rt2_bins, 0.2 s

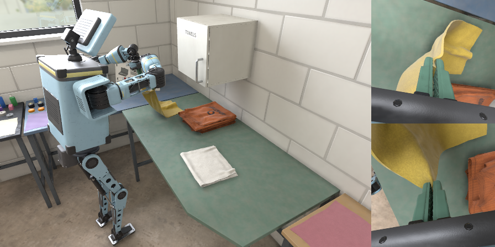R 502 4 280, 15 -4 -99, 97 -19 16, 3. L 542 219 299, 17 -4 -98, 96 -19 18, 4. Base. Camera -405 -1312 950, 58 63 -52, 73 -68 -1

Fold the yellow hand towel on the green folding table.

0 133 117 150 126 115 138 255 127 120 146 127 117 137 250 128 128 128
